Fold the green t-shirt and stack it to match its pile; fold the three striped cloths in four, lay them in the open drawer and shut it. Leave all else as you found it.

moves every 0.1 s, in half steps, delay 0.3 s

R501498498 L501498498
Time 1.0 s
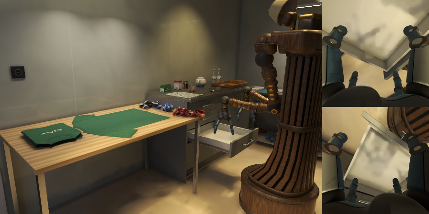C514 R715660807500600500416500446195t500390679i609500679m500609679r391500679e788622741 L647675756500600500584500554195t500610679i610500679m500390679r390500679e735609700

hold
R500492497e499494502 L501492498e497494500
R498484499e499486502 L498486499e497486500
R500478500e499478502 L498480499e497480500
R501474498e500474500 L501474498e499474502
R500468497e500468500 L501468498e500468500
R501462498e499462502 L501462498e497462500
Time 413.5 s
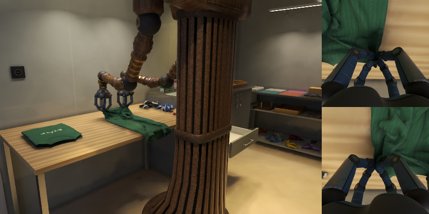C514 R421614737495600505400495499005t500486674i512501670m502510672r490497672e514553677 L382613704493599507501507400008t500515674i513501672m501487672r487501672e450549615

R525472476508500506500 L527468472505500506500
R523472475505500506500 L527468472508500506500
R525474476505500506500 L527470472507500505500
R525474476507500507500 L527468472505500506500
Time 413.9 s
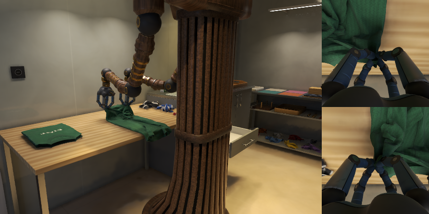C514 R427609732489599511401489498005t500486674i512501670m502510672r490497672e522560671 L388606698487598512500512401008t500515674i513501672m501487672r487501672e457557606

R523472477507500507500 L527468475505500506500
R523472477508500506500 L529470474505500506500
R523474477508500506500 L527470472505500506500
R525474476507500507500 L527468472505500506500
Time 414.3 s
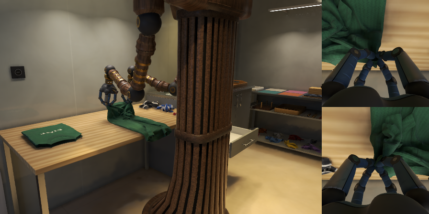C514 R432602727483597516401483497005t500486674i512501670m502510672r490497672e530565665 L393599693482597518500518402008t500515674i513501672m501487672r487501672e463563598

R525472476507500507500 L527468472507500507500
R523472477507500507500 L527470472507500507500
R523474477505500506500 L527470472505500506500
R525474476505500506500 L526470474505500506500
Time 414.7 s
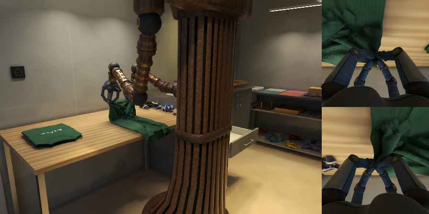C514 R436596722477595522403478496005t500486674i512501670m502510672r490497672e537569660 L399592687477595522499522403008t500515674i513501672m501487672r487501672e467567591

R526474474508500506500 L526472474505500506500
R527472472508500506500 L529472474505500506500
R527472472507500507500 L529470474508500506500
R526472474507500507500 L527470472508500506500
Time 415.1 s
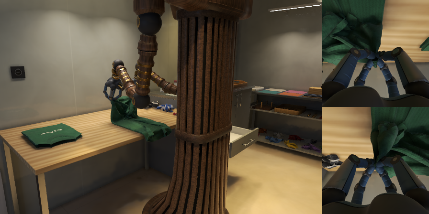C514 R442590718472592527404472495005t500486674i512501670m502510672r490497672e544572655 L405585682472592527497527404008t500515674i513501672m501487672r487501672e471570584

R526472474505500506500 L527472472507500507500
R526472474505500506500 L527472472507500507500
R526474474508500506500 L527472472505500506500
R526474474508500506500 L526472474505500506500
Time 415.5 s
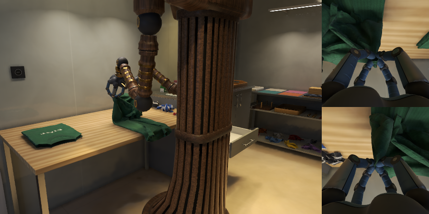C514 R447584712467589532406467493005t500486674i512501670m502510672r490497672e551574649 L411579676468589532496533406008t500515674i513501672m501487672r487501672e475573576

R526472474507500507500 L527472475507500507500
R526472474507500507500 L529472474507500507500
R527474472507500507500 L527472472507498507500
R526474474507500507500 L527472472507498507500
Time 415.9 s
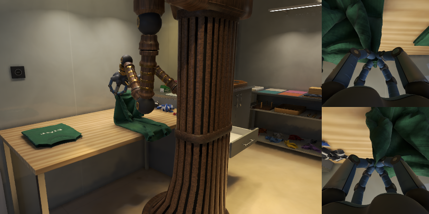C514 R453578707462585537408463491005t500486674i512501670m502510672r490497672e558575644 L416573670463585537494537407008t500515674i513501672m501487672r487501672e479574569

R526472474507500507500 L527472472505500506500
R526472474507500507500 L527472472505500506500
R526474474507500505500 L526470474507500507500
R527474472507500505500 L527472475507500507500
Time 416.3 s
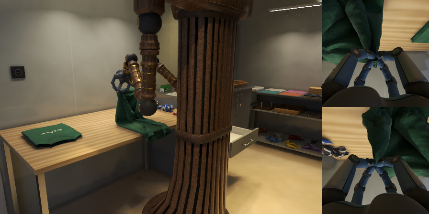C514 R458572701457581541410458489005t500486674i512501670m502510672r490497672e566576639 L422566665457581541492542410008t500515674i513501672m501487672r487501672e482575561

R525474476507502507500 L525474476507500507500
R515484486 L516484484
R506494495502500501500
L500500500
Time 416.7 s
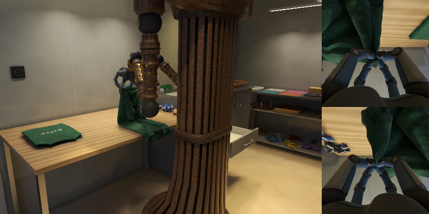C514 R464566696454576545412454487005t500486674i512502670m502510672r490497672e573576634 L428560659453576545489546412008t500515674i513501672m501487672r487501672e485576554

hold
hold
hold
hold
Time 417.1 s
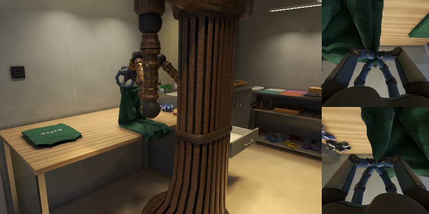C514 R466564694452574547413453486005t500486674i512502670m502510672r490497672e576576633 L430558658452574547489547413008t500515674i513501672m501487672r487501672e486576552

R501500498
R499500502 L500500500
L499500502 B498500500
R498498503 L496498502 B497500500
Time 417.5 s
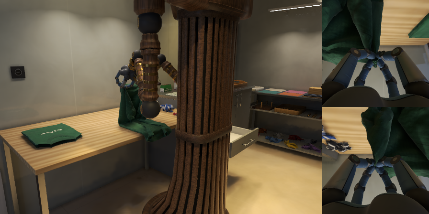C514 R466564694452574547413453486005t500486674i512502670m502510672r490497672e576576633 L430558658452574546489547413008t500515674i513501672m501487672r487501672e486576552

R496498502 L496498502 B497500500
R496498502 L496498502 B496500500
R494498505 L494498505 B495500500
R493498507 L493498507 B494500500
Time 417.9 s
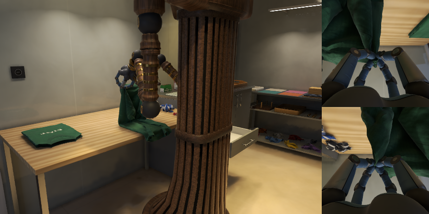C514 R465564694452574547413453486005t500486674i512502670m502510672r490497672e576576632 L429558658452575546489547413008t500515674i513501672m501487672r487501672e486576552

R493498507 L493498507 B494500500
R494498508 L493498507 B493500500
R491498509 L491498509 B492500500
R490498510 L490498510 B491500500
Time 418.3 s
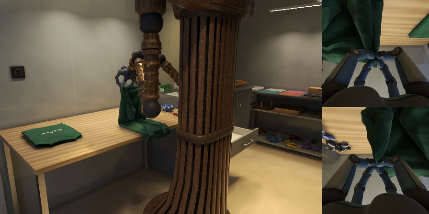C514 R465564694452574547413453486005t500486674i512502670m502510672r490497672e575576632 L429558658452575546489547413008t500515674i513501672m501487672r487501672e487576552

R489498512 L489498512 B491500500
R488498514 L488498514 B491500500
R486500512 L488498514 B490500500
R485500514 L486500512 B489500500
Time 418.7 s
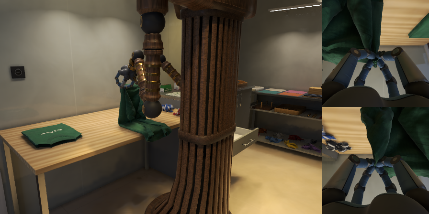C514 R465564694452574547413453486005t500486674i512502670m502510672r490497672e575576631 L429558658452575546489547412009t500515674i513501672m501487672r487501672e488576553

R485496514 L485498514 B488500500
R485496514 L485496514 B488500500
R484498516 L482498514 B488500500
R483498517 L481498516 B487500500
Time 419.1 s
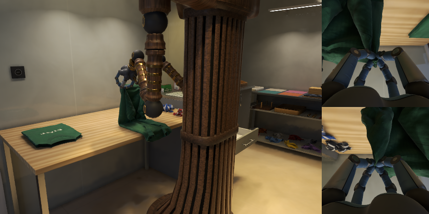C514 R465564695452575547413453486005t500486674i512502670m502510672r490497672e575576631 L429558658452575546489547412009t500515674i513501672m501487672r487501672e490576553

R483500517 L482498519 B486500500
R481498516 L483500517 B486500500
R480496518 L483498517 B486500500
R482498519 L480498518 B485500500
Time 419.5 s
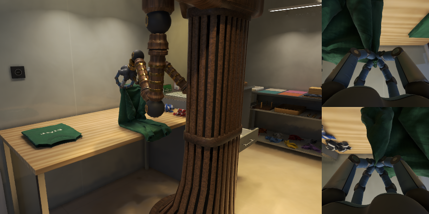C514 R465564695452575547413453486005t500486674i512502670m502510672r490497672e574576630 L429558658452575546489547413009t500515674i513501672m501487672r487501672e492575554

R481498521 L479498519 B485500500
R479498519 L479496519 B485500500
R479498519 L479498519 B484500500
R479498522 L479498519 B484500500
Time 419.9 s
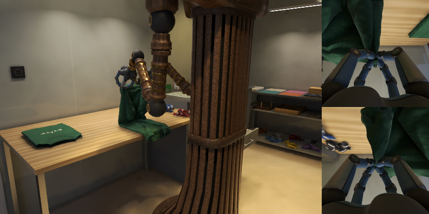C514 R465564695452575547413453486005t500486674i512502670m502510672r490497672e574575628 L429558658452575546489547412009t500515674i513501672m501487672r487501672e495574554

R481498521 L481496521 B484500500
R478498521 L479498522 B483500500
R478498521 L478498521 B483500500
R478496521 L476498520 B483500500
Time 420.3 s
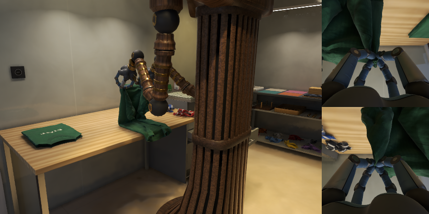C514 R465564695452575547413453486005t500486674i512502670m502510672r490497672e574574627 L429558658452575546489547413009t500515674i513501672m501487672r487501672e498573554

R478498521 L475498521 B483500500
R477498523 L478498521 B483500500
R477498523 L478498521e494490525 B483500500
R478498521 L478498521 B483500500
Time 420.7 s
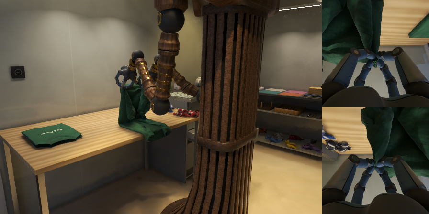C514 R465564695452575547413453486005t500486674i512502670m502510672r490497672e574573625 L429558658452575546489547412009t500515674i513501672m501487672r487501672e500572554

R478498521 L479498522 B483500500
R478498521 L478496521 B483500500
R478496521 L478498521 B483500500
R479498522 L478498521 B484500501
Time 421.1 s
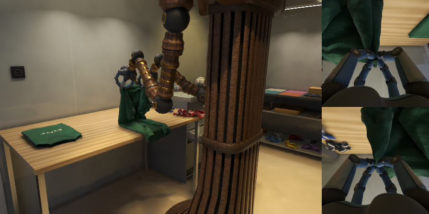C514 R465564695452575547413453486005t500486674i512502670m502510672r490497672e575571624 L429558658452575546489547412009t500515674i513501672m501487672r487501672e504569554

R479496522 L478496521 B484501500
R478498521 L478498521 B484501500
R478498521 L477498518 B484500500
R479496519e476490510 L478498517 B484499500
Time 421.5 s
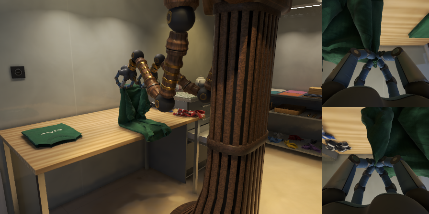C514 R464564695452574547413453486005t500486674i512502670m502510672r490497672e576569622 L429558658452575546489547412009t500515674i513501672m501487672r487501672e507567554

R482498519 L481496521 B484500500
R480498518 L483496520 B485500500
R480498518 L480498518 B485500500
R480496518 L480498518 B486500500
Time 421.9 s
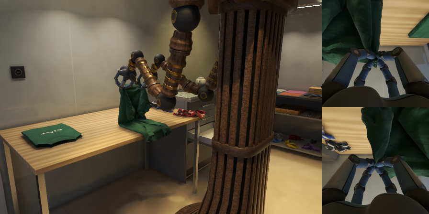C514 R464564695452575547413453486005t500486674i512502670m502510672r490497672e576567620 L428558658452575546489547412009t500515674i513501672m501487672r487501672e509565553

R483496517 L481498516 B486500500
R484498516 L481498516 B487500500
R484498516 L484498516 B487500500
R482498514 L485498514 B488500500
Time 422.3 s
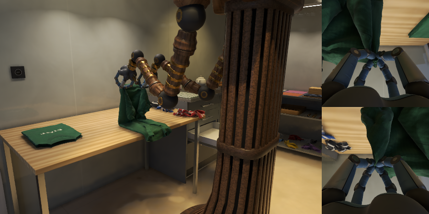C514 R464564695452575547413453486005t500486674i512502670m502510672r490497672e576565618 L429558658452575546489547412009t500515674i513501672m501487672r487501672e511563553

R482498514 L485496514 B488500500
R485496514 L485496514 B488500500
R488498514 L486498512 B489500500
R489498512 L487498511 B490500500
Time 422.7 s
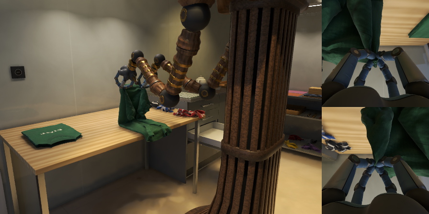C514 R464564695452575547413453486005t500486674i512502670m502510672r490497672e577563617 L429558658452575546489547412009t500515674i513501672m501487672r487501672e513560552

R487498511 L487498511 B491500500
R487498511 L487498511 B491500500
R490496510 L490498510 B492500500
R491496509 L491496509 B492500500
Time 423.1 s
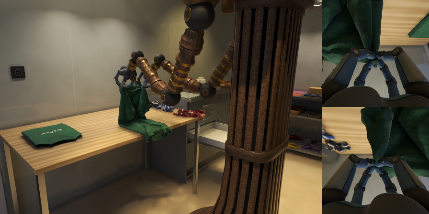C514 R464564695452574547413453486005t500486674i512502670m502510672r490497672e578561615 L429558658452575546489547413009t500515674i513501672m501487672r487501672e514558551

R493496507 L493496507 B493500500
R494498505 L494498505 B494500500
R495500507 L495498504 B495500500
R495500507 L495498504 B495500500
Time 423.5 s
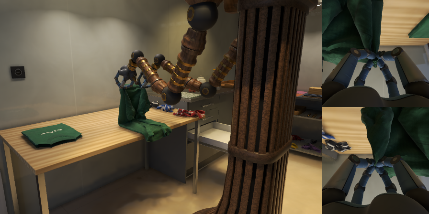C514 R464564695452574547413453486005t500486674i512502670m502510672r490497672e578559615 L429558658452575546489547413009t500515674i513501672m501487672r487501672e515557551

R496496502 L495498504 B496500500
R497496500 L496498502 B497500500
R499498502 B498500500
R499498502 L500498500m499530478 B498500500
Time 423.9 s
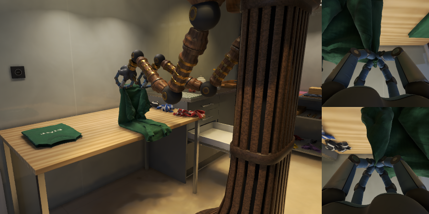C514 R464564695452574547413453486005t500486674i512502670m502510672r490497672e579558614 L429558658452575546489547413009t500515674i513501672m501487672r487501672e516556551

hold
hold
R501498498500498500500 L501496498t500479485
R501498498
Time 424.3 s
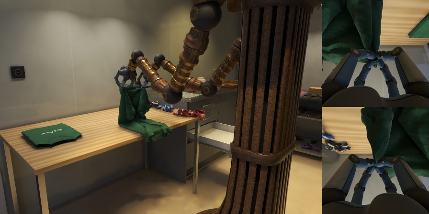C514 R464564695452574547413453486005t500486674i512502670m502510672r490497672e579557614 L429558658452575546489547413009t500515674i513501672m501487672r487501672e517555550

L501498498
hold
hold
hold
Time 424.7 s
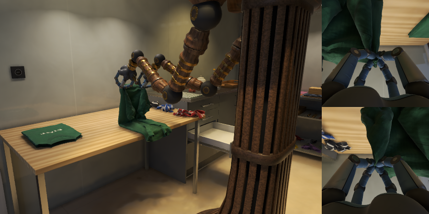C514 R464564695452574546413453486005t500486674i512502670m502510672r490497672e579557614 L429558658452575546489547413008t500516674i513501672m501487672r487502672e517555550

R510506490503500502500 L511506488503500502500
R518516481504500505500 L521516478504500505500
R525520476505500506500 L526520474505500506500
R523516477507500505500 L525520476507500505500
R521520478507500505500 L523520475507500505500
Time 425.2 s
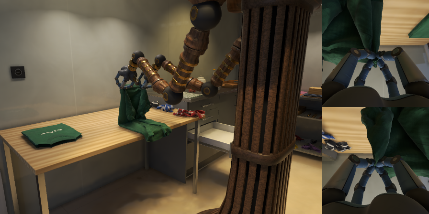C514 R465566693451573547414452485005t500486674i512502670m502510672r490497672e580558613 L430559656451573547488548413008t500516674i513501672m501487672r487502672e517556549

R519522479505500506500 L522520476505500506500
R521520478504500505500 L522522476504500505500
R521518478505500503500 L523522477504500505500r530498477
R521518478507500505500 L525520476505500506500
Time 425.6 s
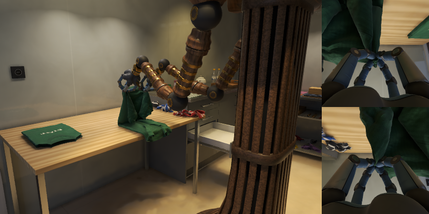C514 R470570689448569550416449483005t500486674i512502670m502510672r490497672e588564607 L435564651448569550486551415008t500516674i513501672m501487672r487502672e523562540

R522520479505502506500 L525520476505500506500
R522518479505502506500 L525520476507500505500
R521520478505500506500 L523520477507500505500
R521520478505500506500 L522520476505500506500
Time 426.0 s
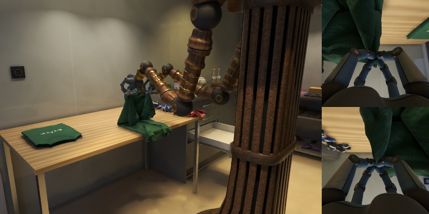C514 R474574684446565553418447481005t500486674i512502670m502510672r490497672e596568601 L440569646445565553484554417008t500516674i513501672m501487672r487502672e528567531

R521520478505500503500 L522522476504500505500
R521518478505500503500 L525520476504500505500
R521518481505500506500 L525520476505500506500
R522520479505500506500 L523520477507500505500
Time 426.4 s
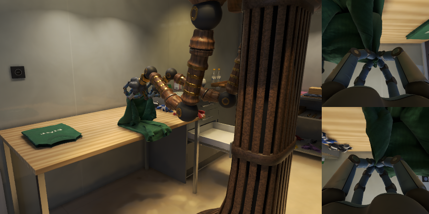C514 R479579680443561555420444479005t500486674i512502670m502510672r490497672e605572595 L445574641443561555482556419008t500516674i513501672m501487672r487502672e533571521

R521520478505500506500 L523520477507500505500
R521520478507500505500 L522522476505500506500
R522520479507500505500 L522522476505500506500
R521520481505500506500 L523522477505500506500
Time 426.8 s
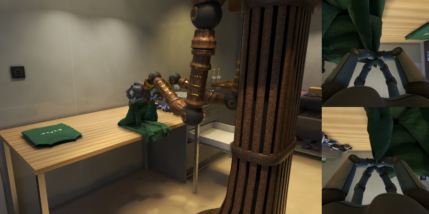C514 R483583676441556558422442477005t500486674i512502670m502510672r490497672e613574590 L450578637441556558479559422008t500516674i513501672m501487672r487502672e538574511

R519522479505500506500 L521524478505500506500
R519524479505500506500 L521526478505500506500
R519524479505500506500 L521526478505500506500
R519524479507500507500 L519526479508500506500
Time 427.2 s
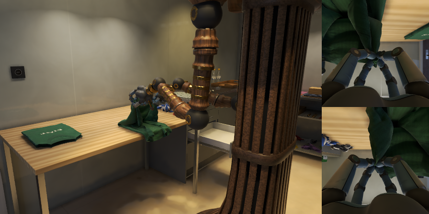C514 R487588671439551560425439475005t500486674i512502670m502510672r490497672e621575584 L455583632438551560477561424008t500516674i513501672m501487672r487502672e543575501

R518522481508500506500 L519526479508500506500
R518524481507500505500 L522526479505500506500
R519524479505500506500 L522526479505500506500
R519522479505500506500 L519526479505500506500
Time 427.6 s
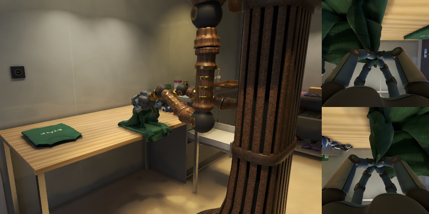C514 R491594667436545562428437472005t500486674i512502670m502510672r490497672e629576579 L458589627436545562474563427008t500516674i513501672m501487672r487502672e547576492

R519522479505500506500 L521526478507500507500
R519522479507500507500 L521524478507500507500
R521524481507500507500 L519526479505500506500
R520524482505500506500 L519526479505500506500
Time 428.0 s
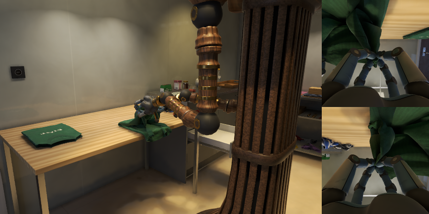C514 R495599663434540564430435469005t500486674i512502670m502510672r490497672e635575575 L463595623434539564471565430008t500516674i513501672m501487672r487502672e550575483

R518524481505500506500 L519526479505500506500
R518522481507500507500 L519526479505500506500
R519522479507500507500 L519524479508500506500
R519522479507500505500 L521526478508500506500
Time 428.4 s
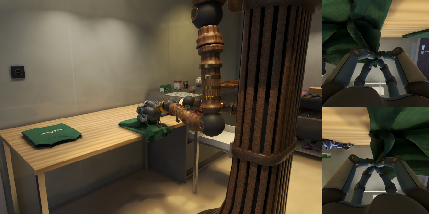C514 R499604659433533566434433466005t500486674i512502670m502510672r490497672e641575570 L467601619432533566468567433008t500516674i513501672m501487672r487502672e554574477

R518524481507500505500 L521524478505500506500
R514518483504500505500 L517520483505500506500
R515514486502500504500 L515518486505500506500
R514510488503500502500 L512516486504500505500
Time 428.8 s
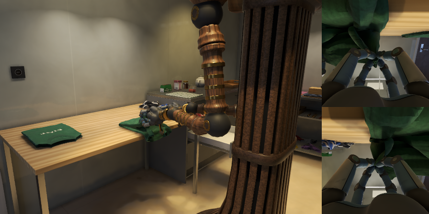C514 R503609655431527567437432463005t500486674i512502670m502510672r490497672e645574565 L471607614431527567465568436008t500516674i513501672m501487672r487502672e558573472

R514510488503500502500 L513516485505500503500
R512510486 L513516485505500503500
R512512486502500501500 L515516486504500505500
R514512488503500502500 L514514488504500505500
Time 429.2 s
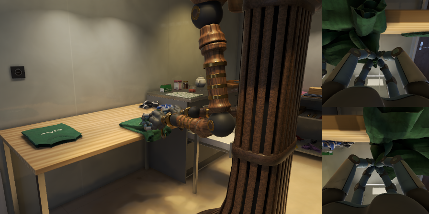C514 R506612652431524568438432461005t500486674i512502670m502510672r490497672e647573561 L474610612430522568462569438008t500516674i513501672m501487672r487502672e561572469

R514510488502500504500 L512516486504500505500
R512510486502500504500 L512516486507500505500
R512512486503500502500 L515514486507500505500
R512512486 L515514486504500505500
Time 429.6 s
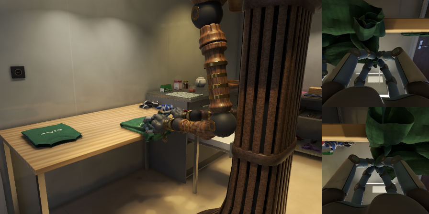C514 R509615650430522568439431460005t500486674i512502670m502510672r490497672e649572559 L477614609429518569460569441008t500516674i513502672m501487672r487502672e562572467

R514510488503500502500 L513516485504500505500
R514510488 L512516486504500505500
R512510486500500503500 L512514486505500503500
L509508491
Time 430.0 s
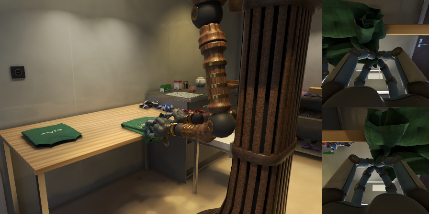C514 R511618646430519568441431459005t500486674i512502670m502510672r490497672e651572558 L480618606429512569457570444008t500516674i513502672m501487672r487502672e560571465

R504500498502500501500
Rt500521485
hold
hold
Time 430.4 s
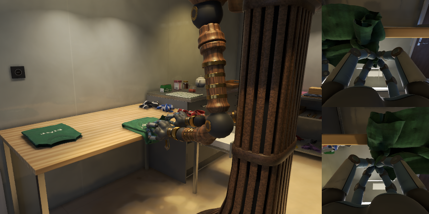C514 R513619644429517569442430458005t500486674i512502670m502510672r490497672e653571559 L482620603429508570455571445008t500516674i513502672m501487672r487502672e558571463

hold
L501498498
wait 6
R504504498497500498500 L504504498498500499500
R505508496495500494500 L506510495
R506508495495500494500 L507510493497500498500
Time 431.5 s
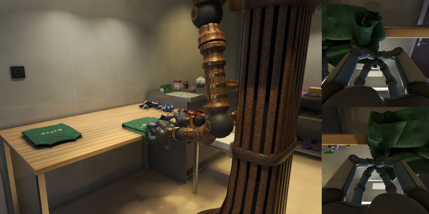C514 R513619645429517569442430458005t500486674i512502670m502510672r490497672e654571560 L482620604429509570455571445009t500516674i513502672m501487672r487502672e558571464

R506508492493500493500 L505510493497500498500
R507508493493500493500 L505510493497500498500
R506506495495500494500e493496478 L506512495495500497500
R505506496495500494500 L506510495
